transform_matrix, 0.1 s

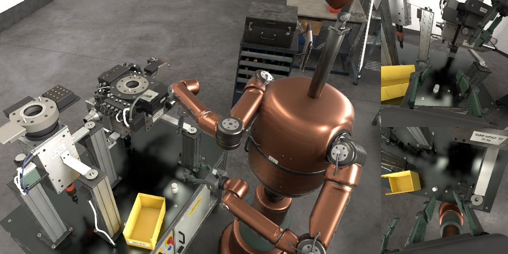R 387 -409 401, 18 -8 -98, -57 -82 -4, 56. L 434 -185 331, 31 -90 -31, -94 -33 3, 76. Camera 894 564 1457, -37 -62 -69, -87 50 1
right matrix: 0.801 -0.571 0.182 0.387 -0.567 -0.820 -0.075 -0.409 0.192 -0.043 -0.980 0.401; gripper: 0.056
left matrix: 0.127 -0.943 0.309 0.434 -0.287 -0.333 -0.898 -0.185 0.949 0.025 -0.313 0.331; gripper: 0.076

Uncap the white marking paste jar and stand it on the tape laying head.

right matrix: 0.810 -0.578 0.098 0.405 -0.577 -0.816 -0.038 -0.382 0.102 -0.026 -0.994 0.340; gripper: 0.048
left matrix: 0.124 -0.946 0.301 0.435 -0.321 -0.325 -0.889 -0.200 0.939 0.014 -0.344 0.262; gripper: 0.071
